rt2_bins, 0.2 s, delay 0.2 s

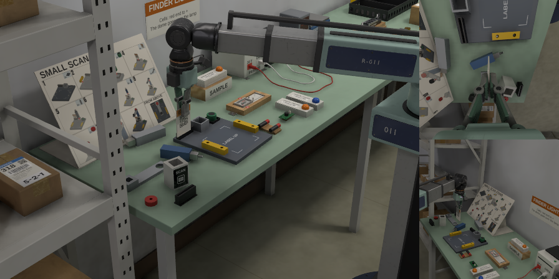R 389 -583 160, 0 0 -100, -4 100 0, 2. Base. Camera 1519 478 926, -66 -57 -49, -64 76 -1

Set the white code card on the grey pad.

0 107 109 122 127 128 129 255 128 128 128
